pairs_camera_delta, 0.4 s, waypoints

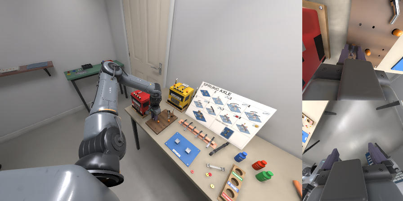R 291 315 -307, 0 77 63, 9 63 -77, 94. L 27 146 847, 0 77 63, 65 48 -59, 26. Base. Head 85 39. Camera 679, 0 -77 -63

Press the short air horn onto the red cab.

L: position x=+0 y=+0 z=+0 grip=-25 | base forward=+0 left=+0 turn_left=+0.0
